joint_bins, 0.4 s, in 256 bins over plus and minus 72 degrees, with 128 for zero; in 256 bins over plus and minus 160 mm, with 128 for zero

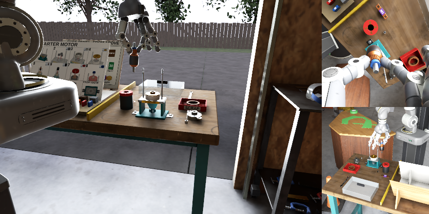R joints 21 8 27 112 -24 71 6, 514 31 260, 2 0 -100, 95 -30 2, 17, tips 0 -22 175, 30 97 176, 0 18 177, -30 95 176. Torso joints 786. Base. Camera -167 -529 329, 79 50 -34, 54 -84 1

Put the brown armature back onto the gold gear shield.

140 124 121 125 130 133 79 4 128 128 128 128 128 128 128 128 128 128 128 128 128 128 128 128
